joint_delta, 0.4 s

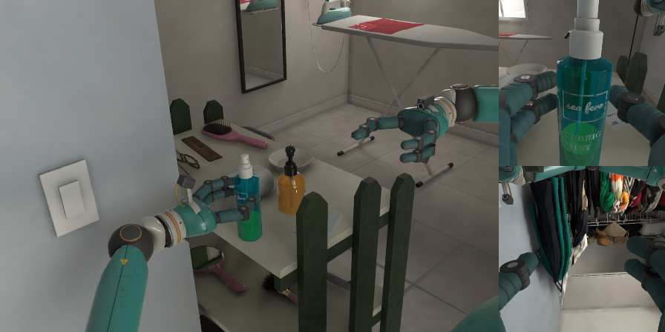R joints 124 108 -103 110 17 65 -5, 407 -207 211, 0 100 -1, -100 0 1, 80, tips 0 -49 145, 12 48 147, -12 48 147. L joints 82 42 -42 74 -35 50 -163, 597 -50 100, 1 -100 0, -100 -1 -1, 44, tips 0 32 146, 12 -29 147, -12 -29 147. Torso joints 431. Camera -48 433 572, 70 -55 -46, -64 -77 -6

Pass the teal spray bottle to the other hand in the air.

R500500500501500498500501t500500500i500500500m500500500 L504502500502500499506484t500486496i500511497m500511497
